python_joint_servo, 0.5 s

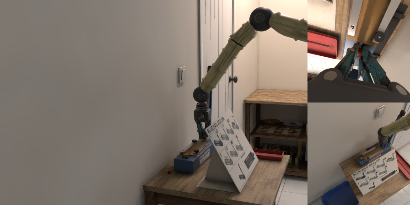R joints 122 43 -15 80 -26 -37 110, 627 -779 109, -10 -10 -99, 73 -69 -1, 13. Torso joints 758. Base. Camera 1432 1054 691, -27 -94 -19, -96 28 -3
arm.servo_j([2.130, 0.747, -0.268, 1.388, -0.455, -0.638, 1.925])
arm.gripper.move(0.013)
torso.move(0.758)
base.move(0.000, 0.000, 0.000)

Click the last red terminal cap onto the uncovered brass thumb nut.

arm.servo_j([2.137, 0.750, -0.269, 1.391, -0.454, -0.636, 1.922])
arm.gripper.move(0.033)
